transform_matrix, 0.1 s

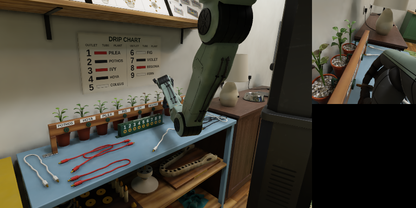R 544 -469 882, 42 -15 -90, -34 -94 0, 0, tips 19 43 128, 24 69 130, 8 55 75, -14 52 67. Base. Camera -109 573 1263, 56 -78 -28, -81 -59 1
matrix: 0.842 -0.344 0.416 0.544 -0.307 -0.939 -0.155 -0.469 0.444 0.002 -0.896 0.882; gripper: 0.000; thumb: 0.019 0.043 0.128; index: 0.024 0.069 0.130; middle: 0.008 0.055 0.075; ring: -0.014 0.052 0.067
base: 0.000 0.000 0.000

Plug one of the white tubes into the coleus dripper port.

matrix: 0.842 -0.343 0.417 0.545 -0.306 -0.939 -0.155 -0.469 0.444 0.003 -0.896 0.882; thumb: 0.021 0.051 0.125; index: 0.026 0.061 0.125
